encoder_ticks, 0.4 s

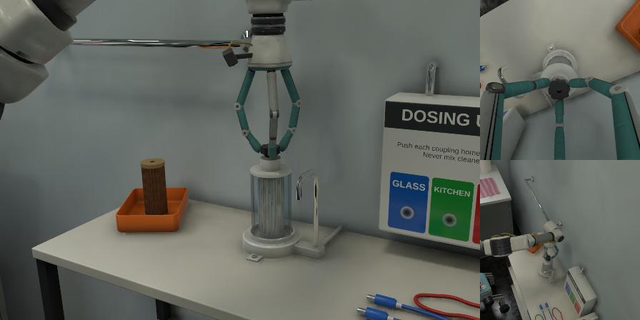R joints -22 134 8 89 -48 69 158, 539 -408 196, 0 0 -100, 89 46 0, 36, tips 0 -25 199, 20 12 199, -22 12 199. Torso joints 280. Base. Camera -349 -748 456, 87 39 -28, 40 -91 -3
1802,3575,2139,3059,1498,2837,3842,36,0,-25,199,20,12,199,-22,12,199,280,0,0,2048

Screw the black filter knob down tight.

1763,3507,2247,3048,1410,2899,3241,46,0,-29,199,25,15,199,-25,14,199,281,0,0,2048
